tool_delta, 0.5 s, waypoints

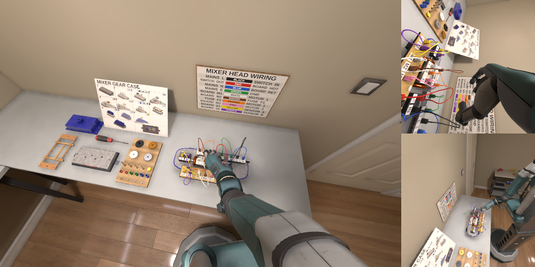R 78 599 254, 37 71 60, -74 -16 65, 34, tips 16 13 109, 16 81 111, 6 44 74. Base. Head 82 58. Camera 855, 0 85 53, 100 0 0

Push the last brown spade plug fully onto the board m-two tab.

R456475508516523533501t500500500i500500500m500500500 B500500500
